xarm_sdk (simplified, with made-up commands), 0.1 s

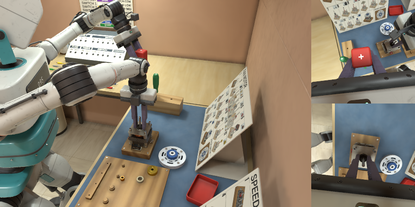R 479 9 108, 0 0 -100, 94 -34 0, 24. L 508 198 276, 43 -25 -87, -50 -87 0, 42. Camera 482 -753 716, 7 83 -55, 100 -8 0
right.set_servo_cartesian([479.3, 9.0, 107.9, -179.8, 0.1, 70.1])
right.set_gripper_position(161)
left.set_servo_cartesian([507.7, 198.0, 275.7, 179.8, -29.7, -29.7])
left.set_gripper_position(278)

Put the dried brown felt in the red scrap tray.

right.set_servo_cartesian([479.2, 8.9, 111.9, -179.9, 0.1, 70.0])
right.set_gripper_position(0)
left.set_servo_cartesian([507.3, 198.0, 276.8, 179.8, -29.7, -29.7])
left.set_gripper_position(211)
